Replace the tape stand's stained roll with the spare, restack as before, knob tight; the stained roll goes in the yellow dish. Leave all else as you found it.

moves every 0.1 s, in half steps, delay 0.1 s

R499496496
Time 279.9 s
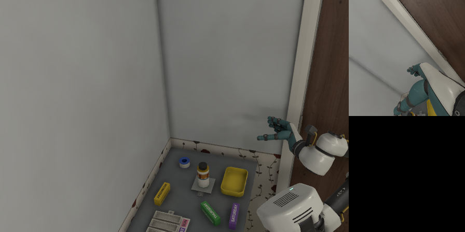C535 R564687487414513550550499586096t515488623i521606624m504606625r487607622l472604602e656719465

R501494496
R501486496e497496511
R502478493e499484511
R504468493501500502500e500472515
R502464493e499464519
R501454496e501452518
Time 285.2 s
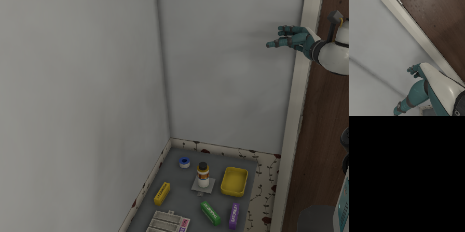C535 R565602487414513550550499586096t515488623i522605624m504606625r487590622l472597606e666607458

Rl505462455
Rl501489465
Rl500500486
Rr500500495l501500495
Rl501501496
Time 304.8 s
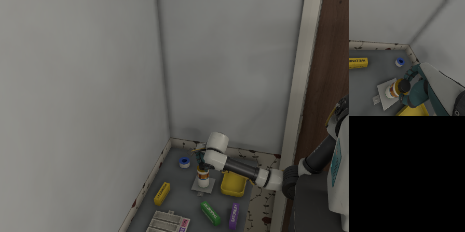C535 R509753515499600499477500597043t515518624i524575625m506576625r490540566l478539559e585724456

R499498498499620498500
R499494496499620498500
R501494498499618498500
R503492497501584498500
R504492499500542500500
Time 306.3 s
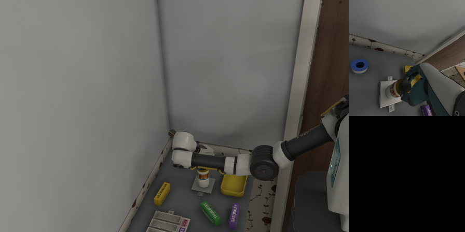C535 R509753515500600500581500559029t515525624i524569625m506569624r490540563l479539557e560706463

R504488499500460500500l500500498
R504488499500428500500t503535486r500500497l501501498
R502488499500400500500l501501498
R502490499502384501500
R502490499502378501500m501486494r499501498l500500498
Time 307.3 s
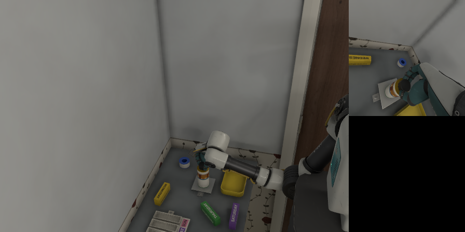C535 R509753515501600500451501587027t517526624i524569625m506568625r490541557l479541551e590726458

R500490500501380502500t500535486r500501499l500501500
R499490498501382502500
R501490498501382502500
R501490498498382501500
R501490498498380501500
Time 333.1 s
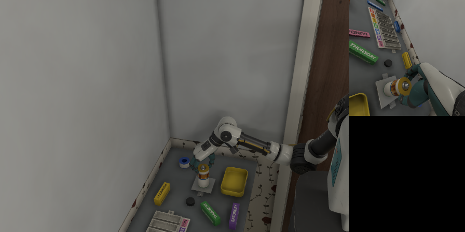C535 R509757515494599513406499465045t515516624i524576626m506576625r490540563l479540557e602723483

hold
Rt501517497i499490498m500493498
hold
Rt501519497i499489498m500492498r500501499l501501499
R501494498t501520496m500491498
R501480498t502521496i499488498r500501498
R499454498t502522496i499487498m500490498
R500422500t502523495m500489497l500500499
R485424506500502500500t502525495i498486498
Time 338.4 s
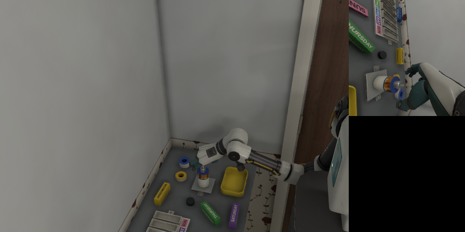C535 R510752514481583552406499467076t515501624i524593626m506593625r490540566l479539559e608730465

hold
hold
hold
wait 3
R496498499
hold
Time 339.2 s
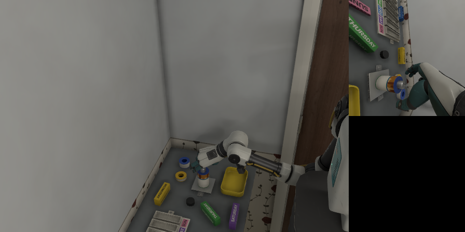C535 R510755514482583552406500467076t515501624i524593626m506593625r490540566l479539559e609730464

hold
hold
R499506496t500502500i500498500m500498500
R501516496t500511500i500489500m500488500
R501528496t500511500i500489500
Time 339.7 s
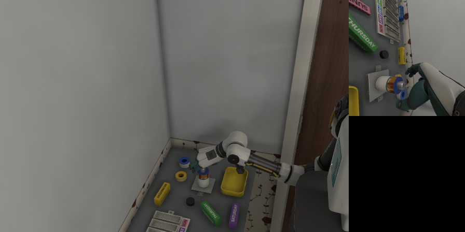C535 R509756514482583552406500467074t515502624i524591626m506591625r490540566l479539559e608730464

R501534498t500511500i500489500m500488500
R499532498t500510500i500490500
R499524498t500508500i500495500m500495500
R499512498502498499500t500498500i500499500m500499500
Rt502512498i499494499m500493498r500500499l500500499
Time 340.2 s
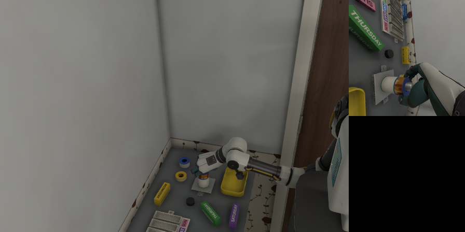C535 R509763514482583552406500467048t514515625i524577626m506578626r490540566l479539559e609730462

R501502498500496500500t503527494i498486497m500487496r500500497l501500497
Rt504538489i498481496m500482494
Rr500500497l501501497
R499498498500498500500t505538488i498479495m500480494r500500497l501501497
hold
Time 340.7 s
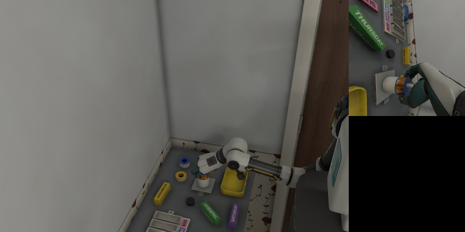C535 R509763514480583552406500465044t514517624i524576625m506576625r490540562l479539556e610730463

Rt504535490i498480496m499481495r500500497l500500498
Rt504532491i498482496m499483495l500500498
Rt504528493i498485497m500485496r500501497l500500498
Rt503523495i499487498m500488497l500501498
R499492498t503518497i499490499m500490498r500501498
R501482498t502517497i499491499m500491498r500501498
R499462498l500501499
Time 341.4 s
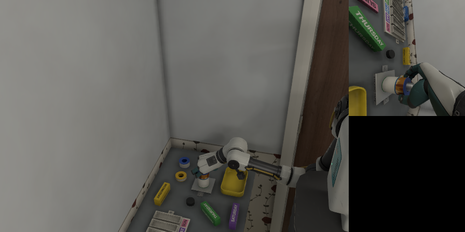C535 R509763514480583552407500464045t515516624i524576626m506576626r490541557l479541552e610730463

R499442498t501519497i499490498m500490497r499501499
R499428498t502524495i498487497m500487496r499502499
R501424498t502528493i498485497m500486496
R516442497500496500500t503531492i498485497m500485496
R541470498500490500500t503532492i498484497
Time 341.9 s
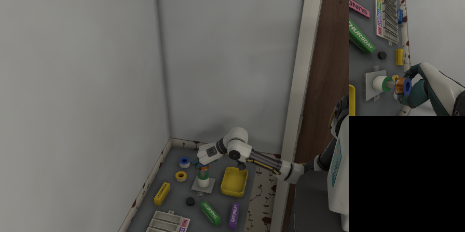C535 R510749514480583552407500464045t515516624i524576625m506576625r490543556l478542551e608730465

R568510498499484498500
R588536501500478500500t502530493
R596554501500476500500t502528493i499485497m500486496
R598560500500476500500t502526494i499487497m500487496
R591556498500478500500t502525495i499488498m500488497
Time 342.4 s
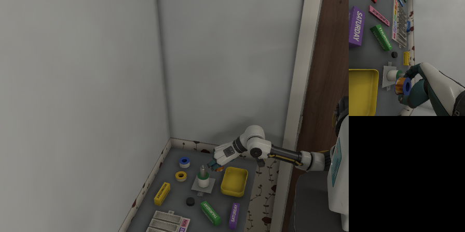C535 R528755514472583548413500450045t515516624i524575625m506575625r490543556l478542551e630727476

R585552498500480500500t501523495m499489497
R568542498500482500500i498489498
R548530498500488500500t501522496
R525516499500494500500t501523495m500489497
Rt502525495i499487498m500488497
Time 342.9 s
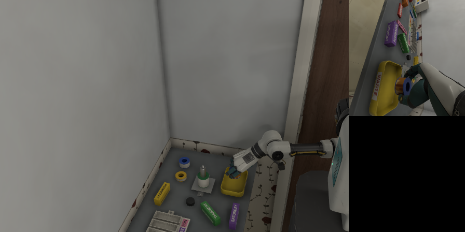C535 R545765514465583544421500438045t515516624i524576625m506576625r490543556l478542551e654714488

Rt502527494m500487496
Rt502528494i499486497
Rt502527494
Rt502526494
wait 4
R498498499
hold
R498500499
hold
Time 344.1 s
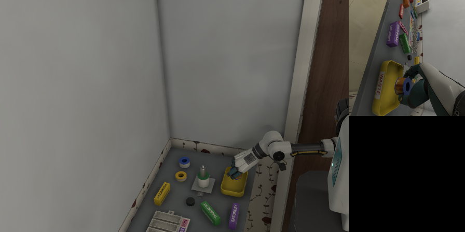C535 R545766515465583544422500438045t515516624i524575625m506575625r490543556l478542551e655713489

hold
hold
R497504497
R494514495
R494532495
R493542496
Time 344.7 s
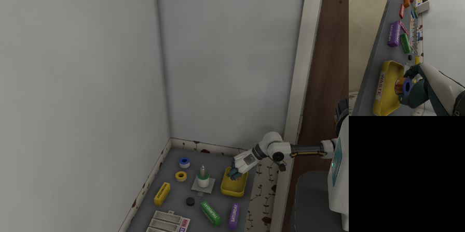C535 R545768514465583544422500438045t515516624i524575625m506575625r490543556l478542551e654714488

R495542497
R498534499
R499526498
R498516501
R498508499
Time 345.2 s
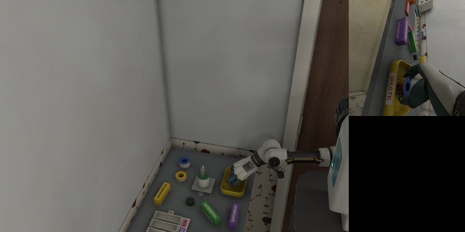C535 R544777514465583544421500438044t515516624i524575625m506575625r490543556l478542551e651719482

hold
hold
hold
R500498500500498500500t500513498i499493499m500494498
Rt500499500i500499500m500499500
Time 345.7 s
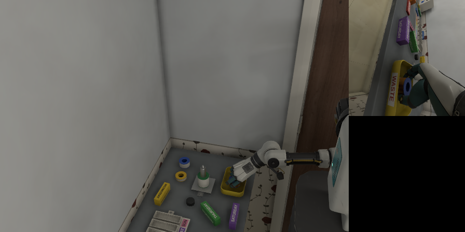C535 R544778514465583544422500438045t515516624i524575625m506575625r490543556l478542551e650719481

R500498500500496500500t500498500i500502500m500502500
R499496498t500497500i500505500m500504500
R499486498t501492500i500511500m500511500r500499502l500499501
R497470497t501486500i500516500m500516500r501496503l501498505
R496442499t500490500i499512500m500512500r500499505l500499504
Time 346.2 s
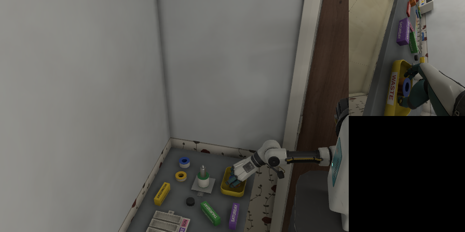C535 R544777514464583543423499436060t515508624i525584626m506583625r490542557l478541551e651718483

R492418502i499506500r500499503l501498504
R480404510502502499500m501501500r500501505l500499504
R463402522502506499500l501499504
R436422538502510499500t500501500r500501503
R419450551502514499500r500500502
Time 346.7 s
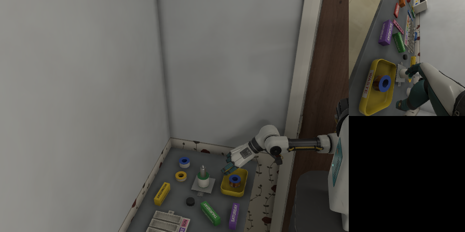C535 R540757517465583544421500438077t515500624i524593626m507592625r490541564l479539558e652712493

R407482561502516501500l500500501
R404502562502514501500
R404514562502514501500r500499501
R403516560502514501500
R405518559502516501500
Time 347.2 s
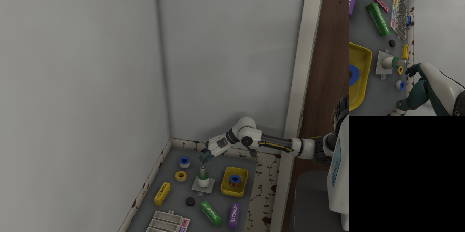C535 R518756532471582549414500448076t515501624i524593626m507592625r490541565l479539560e626721490

R404518562505516503500
R406520561505516503500
R409524560505514503500
R427540549502512501500
R446554535502510501500
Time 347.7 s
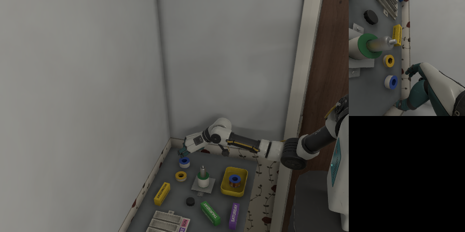C535 R494761547476580554409500459076t515501624i524593626m507592625r490540566l479539560e595719487

R474554516
R493538504
R504520499
hold
hold
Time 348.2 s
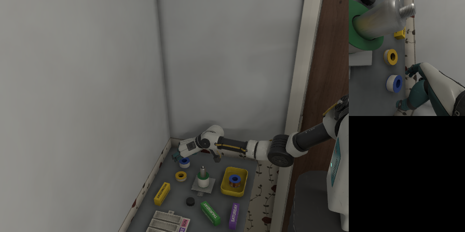C535 R489771551477580555407500462076t515501624i524593626m507592625r490540566l479539560e582714486

hold
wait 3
R504496499
R506494498
hold
hold
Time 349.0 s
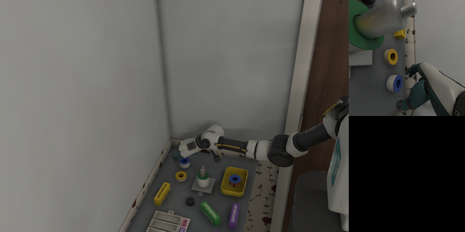C535 R489771551477580556407500462076t515501624i524593626m507592625r490540566l479539560e582714486

hold
R501504496t500505500i500496500m500495500
R500516494t500512500i500489500m500488500
R500528492t500512500i500489500m500488500
R500532492t500511500i500489500m500488500
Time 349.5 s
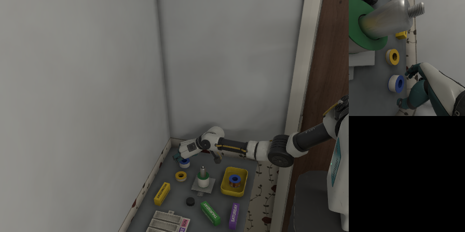C535 R490774550477580555407500462061t515509624i524585626m507584626r490540566l479539560e582714486

R500530494t500509500i500490500m500495500
R503524495t500502500i500495500m500495500
R503512497t501499500i500499500m500498500
R503504497500498500500t502514498i499494499m500492498r500500499l500501499
Rt503529493i499487497m499486495r500500497l501500497
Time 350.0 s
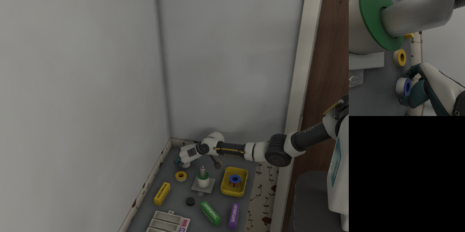C535 R489780549477580556407500462048t514513625i524577626m507577626r490540566l479539560e579712486

R502496499500496500500t504539489i498482496m499482494l501500497
Rm499482494r500500497l501501497
Rt504539488i498480496m500479494r500500497l501500497
R501496498500498500500t504537489i499481496m500480494r500500497l500500498
Rt503534490i499483496m500482494r500500497l500500498
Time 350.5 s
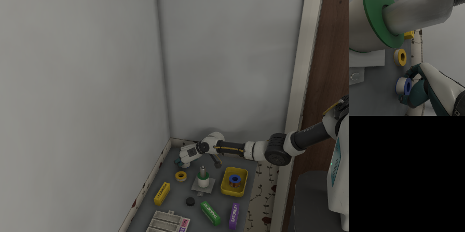C535 R489780550476580555408500460044t515516624i523576625m506576625r491540561l479539555e579712486

Rt503530492i499486497m499484495r500500497l500500498
Rt502525495i499488498m499486496l500501498
Rt502521496i499490499m500488497r499501498l500501498
R503490497t501518497i499492499m500490497
R503476497t501517497l500501499
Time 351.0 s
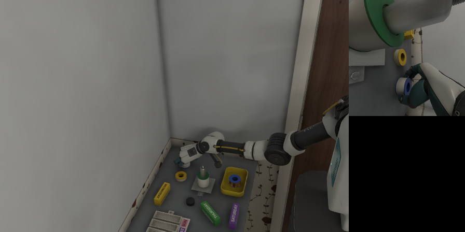C535 R489780550476580555408500460045t515516624i524576626m506576626r490540557l479540552e579712487

R503450495r500501499
R502420491t502523496i499490498m500488497l500501499
R509400481t502527494i499487497m500486496r500502499
R518388468502502499500t502529493m499485496
R528394448502504499500
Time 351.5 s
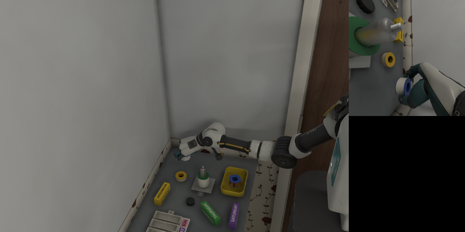C535 R490764548476580555408500460045t515515624i524575625m507575625r490542556l478542551e586716486

R535406429500506500500
R545430414
R552448401500506500500
R553468397500506500500t502527494m500486496
R551482399500506500500
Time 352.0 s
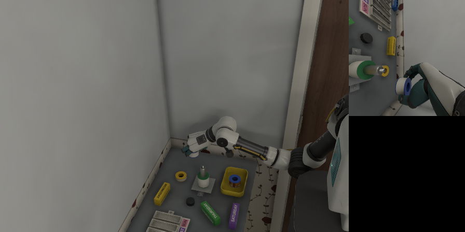C535 R501746529478580556407500464044t515516624i524575625m506575626r490543556l478542551e599724478

R544490416500504500500t502525495i498488498m500487496
R530496439
R515496466500502500500t501524495i498489498
Ri499489498m500488496
R501498496
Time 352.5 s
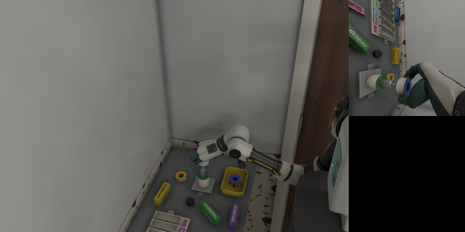C535 R509745514479580557406500467045t515516624i523575625m506575626r490543556l478542551e607730463

Rt501525495m500487496
Rt502526494i499488498
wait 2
Rt502527494m499486496
hold
R499498498t502526494
Ri498488498
R499498496
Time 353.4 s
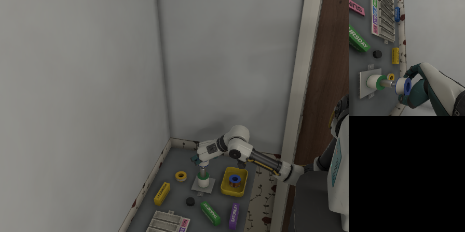C535 R509745514480580557406500467045t515516624i524575625m506576625r490543556l478542551e607730462

hold
hold
hold
R499508498
R499518498
R501526496
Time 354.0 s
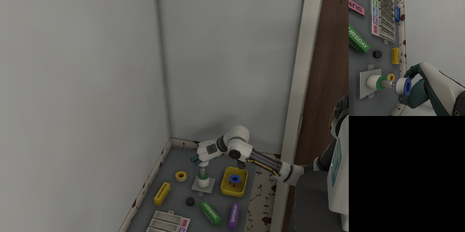C535 R509745514479580557406500467045t515516624i523576625m506576625r490543556l478542551e607730462

R501526496
R501526496
R499526498
R499528498
R499530498
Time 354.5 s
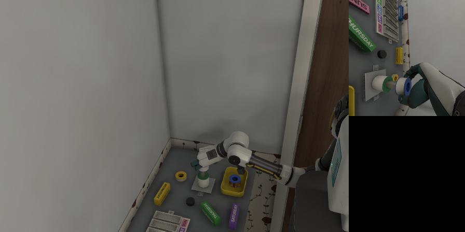C535 R509753514480580557406500467045t515516624i523576625m506576625r490543556l478542551e608730461

R501536498
R501538498t501527494
R499534498
R499524498
R499512498
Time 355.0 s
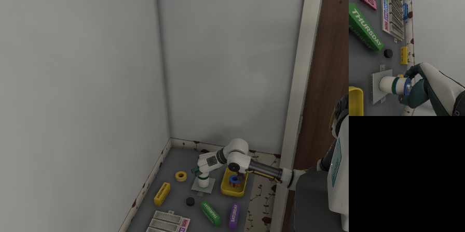C535 R509762514480580557406500467045t515516624i523576625m506576625r490543556l478542551e610731460

hold
hold
hold
Rt500513498i499494499m500493498
R499498498500498500500t501500500i500499500m500499500
Rt500498500i500502500m500502500
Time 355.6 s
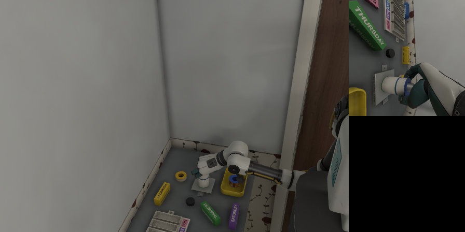C535 R509763514480580557406500467046t514515624i523576625m506576625r490543556l478542551e610731459

R500494500500498500500t500497500i500504500m500504500
R502486499t500492500i500511500m500511500r500499502l500499501
R499472498t501486500i500515500m500515500r500497503l501497503
R499452496t501489500r500498506l501498505
R498434499t500495500r500499504
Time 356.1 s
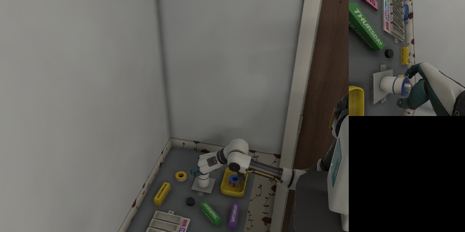C535 R509760514479580556406500465071t515503625i523589626m506589626r490541558l478539553e610731460

R489434505495502497500i500501500l500500502
R477450515486504496500r500500502l500500502
R458488527477508494500r500500502
R446524535471512492500r500500502
R437546540466512491500r500500502l501500502
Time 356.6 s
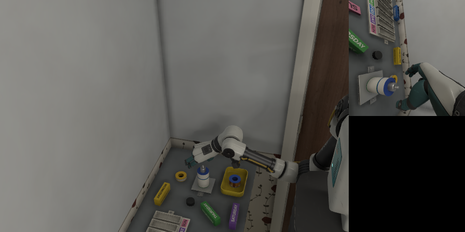C535 R504751517483586549405499469077t515501625i523592626m506593626r490540563l478539557e603729466

R437548542466512491500r500500502
R439546541466512491500r500500502l500500502
R440546539467514493500l500500501
R448546534471512494500
R458546527475510495500
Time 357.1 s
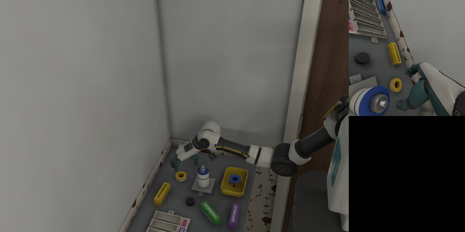C535 R489764526495597523402500480077t515501625i523592626m506593626r490540566l479539559e583718478

R475538516484506496500
R491530505
R502516499
R501504498
hold
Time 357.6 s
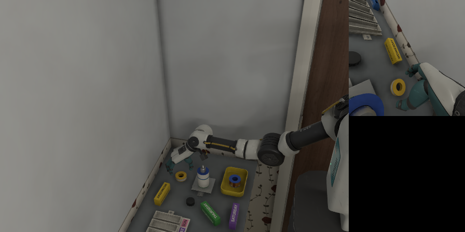C535 R484773529498599514401500483077t515501625i523592626m506593626r490540566l479539559e572709483

hold
hold
R501506498t500510500i500490500m500490500
R501514496t500511500i500489500m500488500
R501526496t500511500i500489500m500488500
R501530496t500510500i500489500m500489500
